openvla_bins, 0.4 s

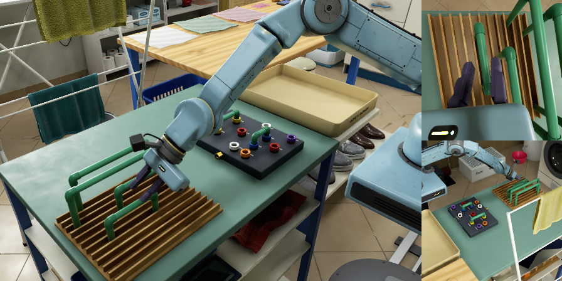R -156 95 766, -68 73 7, -67 -66 34, 26. Camera 612, 0 -84 -54

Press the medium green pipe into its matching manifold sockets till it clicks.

121 139 124 128 128 128 93
